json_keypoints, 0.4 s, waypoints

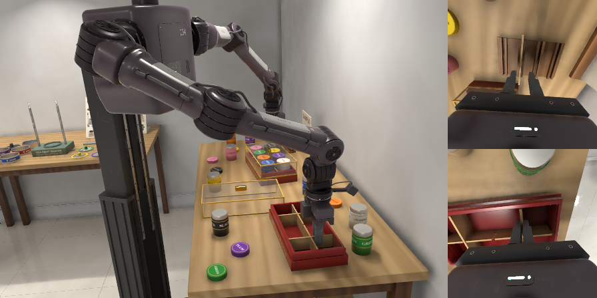R 517 -11 38, 0 0 -100, 44 -90 0, 3. L 205 718 77, 0 -1 -100, 86 51 0, 26. Base. Camera 629 -872 613, -37 87 -33, 93 37 -7
{"right": {"points": [517.0, -10.8, 158.1, 511.8, -0.9, 38.1, 521.9, -21.6, 38.2]}, "left": {"points": [205.2, 718.5, 197.0, 225.2, 729.6, 76.9, 185.6, 706.0, 77.0]}, "base": [0.0, 0.0, 0.000]}

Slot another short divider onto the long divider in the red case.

{"right": {"points": [517.4, -10.5, 157.1, 508.4, 6.9, 37.0, 526.0, -29.1, 37.1]}, "left": {"points": [201.9, 713.6, 160.0, 210.6, 719.0, 40.1, 193.3, 708.7, 40.0]}, "base": [0.0, -0.1, -0.001]}
